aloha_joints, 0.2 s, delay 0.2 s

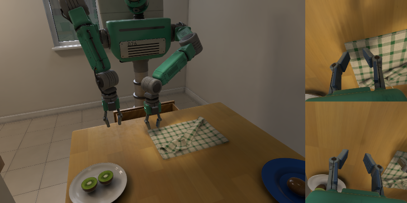R joints 125 12 12 103 -37 -27 32, 499 -283 198, 0 0 -100, 2 100 0, 40. L joints 88 -12 62 58 104 66 -113, 517 -94 147, -1 0 -100, 1 100 0, 34. Torso joints 315. Base. Camera 1290 -343 675, -86 28 -44, 33 94 -4
[1.538, -0.217, 1.080, 1.014, 1.813, 1.146, -1.968, 0.29, 2.182, 0.204, 0.202, 1.799, -0.653, -0.479, 0.562, 0.34, 0.315, 0.000, 0.000, 0.000]

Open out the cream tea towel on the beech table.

[1.538, -0.213, 1.079, 1.020, 1.811, 1.144, -1.967, 0.29, 2.182, 0.200, 0.204, 1.798, -0.651, -0.479, 0.564, 0.34, 0.315, 0.000, 0.000, 0.000]
